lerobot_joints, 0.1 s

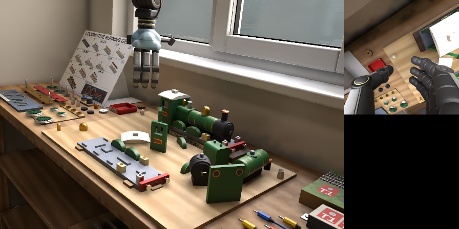R joints -23 43 4 87 -5 52 138, 738 310 150, -1 -4 -100, -33 -94 4, 43, tips 0 -33 176, 30 32 178, 0 33 178, -30 32 178. Torso joints 478. Camera 260 -745 397, 47 83 -30, 88 -47 7
{"j1.pos": -22.7, "j2.pos": 43.4, "j3.pos": 3.7, "j4.pos": 86.9, "j5.pos": -5.4, "j6.pos": 51.7, "j7.pos": 138.0, "grip.pos": 28, "thumb_x.pos": 0.0, "thumb_y.pos": -33.4, "thumb_z.pos": 176.2, "index_x.pos": 30.3, "index_y.pos": 31.8, "index_z.pos": 178.2, "middle_x.pos": 0.0, "middle_y.pos": 32.5, "middle_z.pos": 178.2, "ring_x.pos": -30.3, "ring_y.pos": 32.5, "ring_z.pos": 178.2, "t1.pos": 477.6}

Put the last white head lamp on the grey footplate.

{"j1.pos": -23.6, "j2.pos": 45.7, "j3.pos": 3.9, "j4.pos": 84.6, "j5.pos": -5.8, "j6.pos": 51.6, "j7.pos": 137.2, "grip.pos": 22, "thumb_x.pos": 0.0, "thumb_y.pos": -27.4, "thumb_z.pos": 176.2, "index_x.pos": 30.3, "index_y.pos": 26.8, "index_z.pos": 178.2, "middle_x.pos": 0.0, "middle_y.pos": 27.5, "middle_z.pos": 178.2, "ring_x.pos": -30.3, "ring_y.pos": 27.5, "ring_z.pos": 178.2, "t1.pos": 477.6}
